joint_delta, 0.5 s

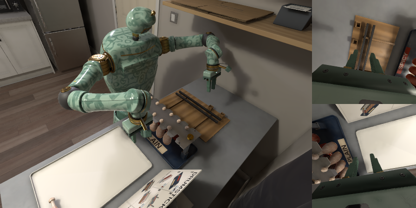R joints 108 51 -80 87 -135 133 -10, 548 -317 197, -2 1 -100, -2 -100 -1, 35. L joints 120 49 -95 106 -122 104 24, 544 231 196, 26 -1 -97, -2 -100 0, 36. Torso joints 244. Base. Camera 865 -545 754, -52 52 -68, 66 75 6

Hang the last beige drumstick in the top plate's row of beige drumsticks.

R453684519544520390417500 B500500500
